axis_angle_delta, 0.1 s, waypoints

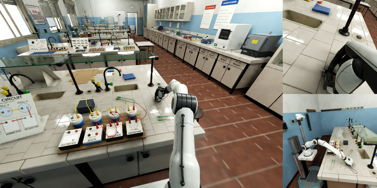R 839 -168 907, -3 34 -94, 100 -5 -5, 0, tips 24 51 154, 26 77 156, 9 64 89, -14 61 80, -31 59 73. Base. Camera 29 139 1599, 80 -15 -59, -18 -98 0

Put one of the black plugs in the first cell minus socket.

position: 0.0 0.0 8.7; rotation: -0.93 -0.17 0.33 11.2; gripper: 0.0; thumb: 0.1 0.6 -0.2; index: 0.1 -0.5 -0.2; middle: 0.0 0.0 0.0; ring: 0.0 0.1 0.0; little: 0.0 0.0 -0.1
base: 0.0 0.0 0.0
